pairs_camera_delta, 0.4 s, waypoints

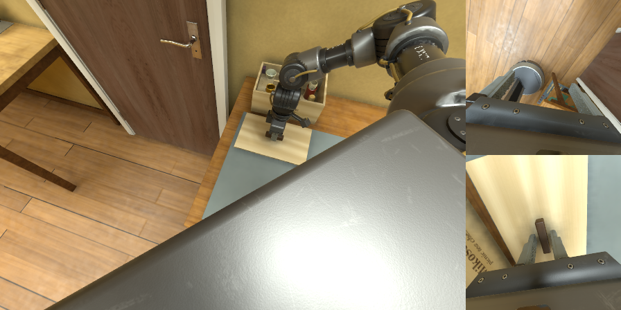R 163 -80 828, 0 47 88, -31 84 -45, 28. L -502 142 403, 0 47 88, 5 -88 47, 110. Base. Head -30 62. Camera 740, 0 -47 -88

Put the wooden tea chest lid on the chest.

R: position x=-1 y=+3 z=+6 rotation rx=+0.2 ry=-0.2 rz=+0.1 | L: position x=+0 y=+0 z=+0 | base forward=+0 left=+0 turn_left=+0.0
